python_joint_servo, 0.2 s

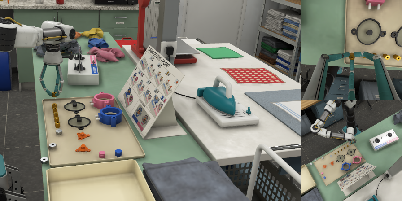R joints 73 75 -86 119 -100 81 -12, 376 -301 55, 0 1 -100, -55 -83 0, 16, tips 0 -13 200, 12 7 200, -13 7 200. Torso joints 414. Base. Camera 61 -1924 752, 41 82 -40, 91 -42 7
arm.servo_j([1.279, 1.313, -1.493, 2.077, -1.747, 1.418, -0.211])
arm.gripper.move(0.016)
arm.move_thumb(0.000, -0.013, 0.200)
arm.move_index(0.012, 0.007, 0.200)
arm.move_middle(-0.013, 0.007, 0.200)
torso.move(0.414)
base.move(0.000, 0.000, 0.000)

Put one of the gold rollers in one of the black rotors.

arm.servo_j([1.350, 1.192, -1.437, 2.030, -1.686, 1.535, -0.129])
arm.gripper.move(0.001)
arm.move_thumb(0.000, -0.009, 0.198)
arm.move_index(0.006, 0.003, 0.198)
arm.move_middle(-0.007, 0.004, 0.197)
